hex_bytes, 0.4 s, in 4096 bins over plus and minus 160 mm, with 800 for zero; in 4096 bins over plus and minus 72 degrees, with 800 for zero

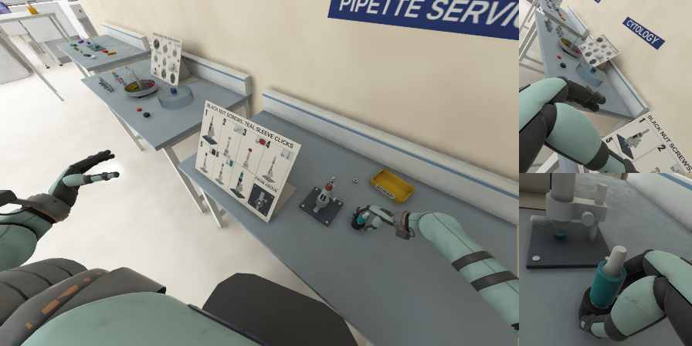R 335 601 259, -48 87 -9, -19 0 98, 27, tips 14 19 105, 18 58 105, 4 59 105. L -361 295 280, 76 9 64, 64 -9 -76, 81, tips 13 10 103, 18 -89 104, 3 -89 105. Base. Camera 624, -2 77 64, 100 3 0

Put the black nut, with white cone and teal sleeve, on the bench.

7F9808802800800800A327FD6FB8408098C082E80486681A8007FF804800800800000800800800800800800800800800800800800
